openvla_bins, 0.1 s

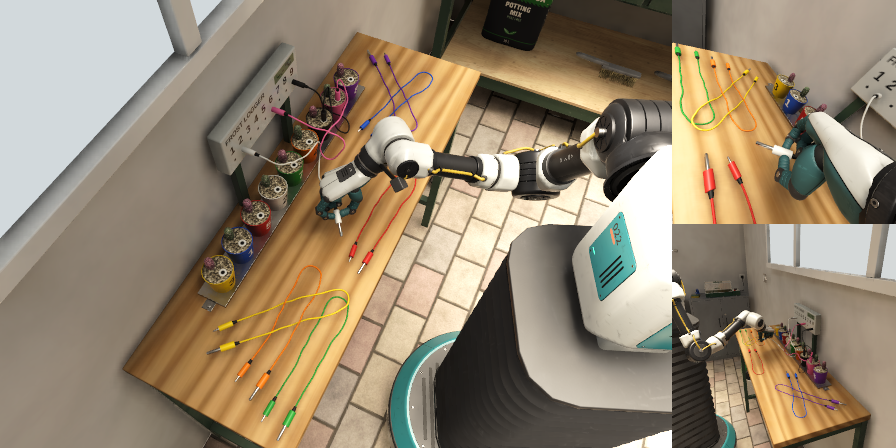R 1 -14 1152, -9 67 74, -96 14 -24, 1, tips 16 35 105, 18 58 108, 7 45 62, -10 43 55, -22 42 50. Base. Camera 1064, -1 -51 -86

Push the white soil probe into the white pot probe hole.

123 121 123 143 115 126 0 128 128 128 128 128 128 128 128 128 128 128 128 128 128 128 128 128 128
